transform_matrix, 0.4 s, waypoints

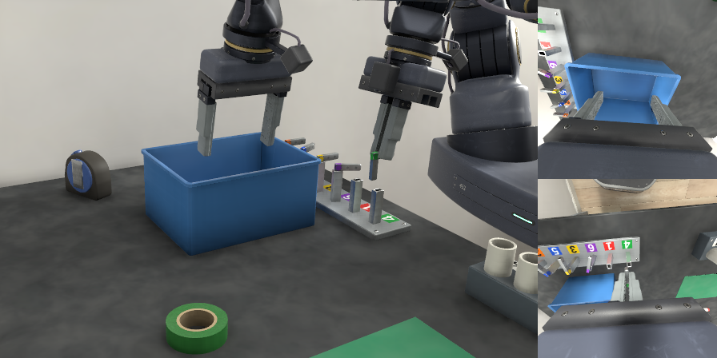R 408 4 966, 25 8 -97, -17 98 4, 5. L 604 -47 983, 4 -19 -98, 98 17 0, 86. Camera 884 676 1222, -39 -85 -35, -92 40 4
right matrix: -0.954 -0.172 0.247 0.408 -0.157 0.984 0.079 0.004 -0.257 0.036 -0.966 0.966; gripper: 0.005
left matrix: -0.171 0.985 0.036 0.604 0.966 0.174 -0.192 -0.047 -0.195 0.002 -0.981 0.983; gripper: 0.086

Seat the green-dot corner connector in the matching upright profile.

right matrix: -0.955 -0.159 0.251 0.401 -0.153 0.987 0.043 0.008 -0.255 0.002 -0.967 0.956; gripper: 0.000
left matrix: -0.154 0.988 0.000 0.618 0.988 0.154 -0.012 -0.052 -0.011 -0.001 -1.000 0.978
